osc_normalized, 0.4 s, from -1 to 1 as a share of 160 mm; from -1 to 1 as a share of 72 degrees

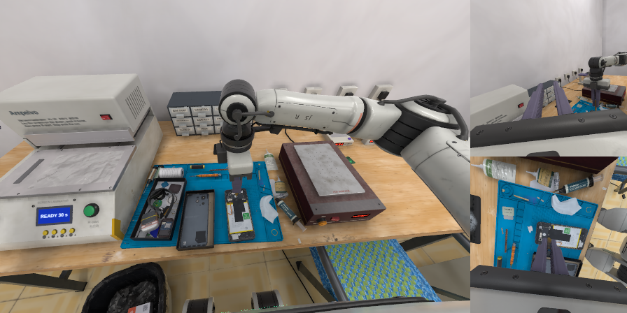R 405 -33 93, 0 0 -100, -100 -3 0, 9. L 377 345 355, 73 -68 1, -68 -73 0, 24. Base. Head -5 46. Camera 150 -7 480, 70 -6 -72, -9 -100 0

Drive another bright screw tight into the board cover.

[0.004, 0.004, 0.018, -0.001, 0.000, 0.258, 1.00, 0.000, 0.000, 0.000, 0.000, 0.000, 0.000, 0.62, 0.000, 0.000, 0.000, 0.000, 0.000]
